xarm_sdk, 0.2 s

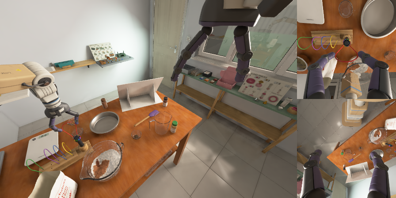R 334 -124 614, 0 0 -100, 0 100 0, 126, tips 0 -74 146, 0 74 147. L 463 441 252, -2 -1 -100, 66 -75 -1, 60, tips 0 38 146, 0 -38 147. Base. Head 1 38. Camera 102 5 726, 79 2 -62, 3 -100 0
right.set_servo_cartesian([334.3, -124.0, 613.7, -179.9, -0.1, 180.0])
right.set_gripper_position(850)
right.move_thumb(0.0, -74.4, 146.1)
right.move_index(0.0, 73.7, 146.7)
left.set_servo_cartesian([463.2, 441.0, 251.7, -179.5, 1.1, 41.5])
left.set_gripper_position(403)
left.move_thumb(0.0, 38.4, 146.0)
left.move_index(0.0, -38.0, 146.7)
base.move(0.0, 0.0, 0.0)
head.move(1.4, 37.9)

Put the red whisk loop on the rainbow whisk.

right.set_servo_cartesian([334.3, -123.8, 613.7, -180.0, -0.1, 180.0])
right.move_index(0.0, 73.6, 146.8)
left.set_servo_cartesian([463.5, 441.4, 251.6, -179.6, 1.0, 41.7])
left.set_gripper_position(305)
left.move_thumb(0.0, 36.2, 145.8)
left.move_index(0.0, -35.4, 146.0)
base.move(0.0, 0.2, 0.0)
